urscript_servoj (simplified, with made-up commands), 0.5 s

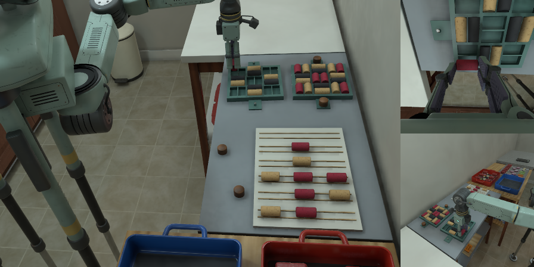R joints -76 109 88 92 71 91 4, 698 254 70, 0 0 -100, -34 -94 0, 44. Torso joints 618. Base. Camera 372 -874 795, 12 74 -66, 96 -25 -11
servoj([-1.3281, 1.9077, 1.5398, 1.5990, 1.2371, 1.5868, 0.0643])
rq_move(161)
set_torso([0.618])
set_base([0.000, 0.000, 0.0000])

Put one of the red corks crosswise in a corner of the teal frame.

servoj([-1.3277, 1.9037, 1.5434, 1.5997, 1.2381, 1.5836, 0.0580])
rq_move(171)
set_base([0.000, 0.000, 0.0001])
